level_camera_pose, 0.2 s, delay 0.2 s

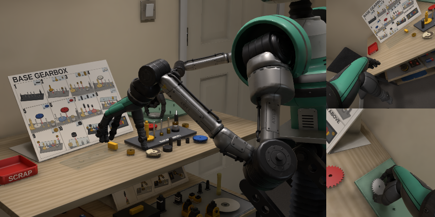R -36 555 1837, 1 100 0, -91 1 41, 31, tips 15 15 125, 15 78 126, 6 44 74, -10 40 66, -22 39 59. L -95 406 1099, 0 100 0, 80 0 -59, 96, tips 15 12 123, 21 -106 124, 4 -106 125, -13 -107 122, -28 -104 102. Base. Camera 580, 0 28 96, 100 0 0
R491639709501600500409501541031t500500500i500500500m500500500r500500500l500500500 L476601525500600500580500441096t500500500i500500500m500500500r500500500l500500500 B500500500

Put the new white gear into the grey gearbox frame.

R491638709501600500409501541014t501517496i502481496m500500497r500500497l501500497
